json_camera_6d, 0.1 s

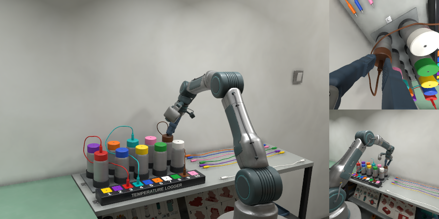R 27 119 1761, -39 88 26, -27 16 -95, 22. Base. Camera 691, 3 -97 -22
{"arm": {"position": [0.027, 0.119, 1.761], "rotation": [0.881, 0.437, -0.179, -0.273, 0.162, -0.948], "gripper": 0.022}, "base": [0.000, 0.000, 0.000]}

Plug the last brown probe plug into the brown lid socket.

{"arm": {"position": [0.031, 0.114, 1.758], "rotation": [0.881, 0.434, -0.186, -0.278, 0.158, -0.948], "gripper": 0.022}, "base": [0.000, 0.000, 0.000]}
